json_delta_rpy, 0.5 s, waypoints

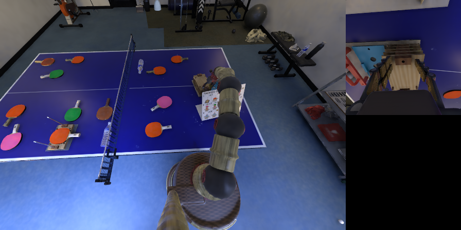R 884 -213 129, 31 5 -95, -18 98 0, 68. Base. Head -3 60. Camera 49 185 1038, 49 -2 -87, -5 -100 0

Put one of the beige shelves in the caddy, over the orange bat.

{"arm": {"position": {"x": 0.2, "y": 0.0, "z": -8.8}, "rotation": {"roll": 0.2, "pitch": -0.2, "yaw": 0.2}}, "base": {"forward": 0.4, "left": 0.1, "turn_left": 0.0}}
